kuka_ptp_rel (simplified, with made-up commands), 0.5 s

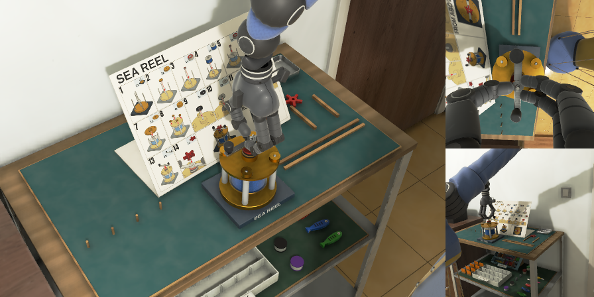R joints 128 23 -122 123 -59 21 15, 616 -47 181, 0 0 -100, -99 16 0, 11, tips 0 -23 160, 15 10 161, -15 11 161. Torso joints 674. Base. Camera 54 594 1039, 49 -49 -72, -70 -72 1

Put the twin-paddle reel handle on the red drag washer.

PTP_REL {A1 -1.04, A2 -0.12, A3 -0.30, A4 0.06, A5 0.20, A6 -1.22, A7 0.05}
GRIP(0.0)
